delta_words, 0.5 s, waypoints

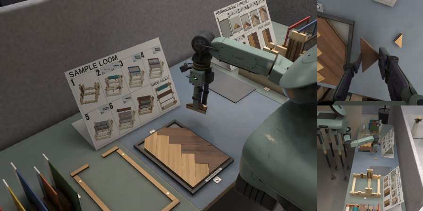R 157 759 995, 0 100 -10, 56 8 83, 38. Base. Camera 1677, 0 62 79, 100 0 0

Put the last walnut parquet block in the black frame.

R left 84 down 27 near 34 tipnear 2 ccw 29 tipleft 4 close 10
